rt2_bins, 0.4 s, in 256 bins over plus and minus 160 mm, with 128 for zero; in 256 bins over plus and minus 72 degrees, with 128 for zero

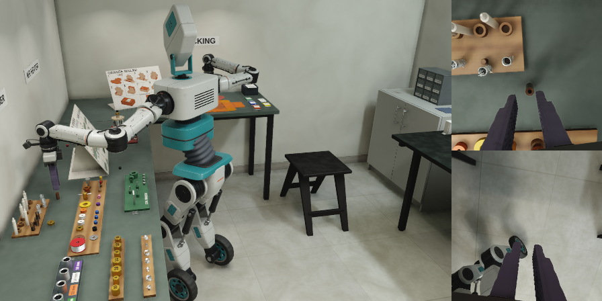R 243 -498 182, -6 6 -100, -70 -71 0, 19. L 265 656 72, -1 0 -100, 77 -64 0, 29. Base. Camera -1164 1577 899, 48 -78 -39, -85 -53 1

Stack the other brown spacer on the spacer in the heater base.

0 128 128 128 128 128 128 217 132 128 114 128 128 128 197 128 128 128
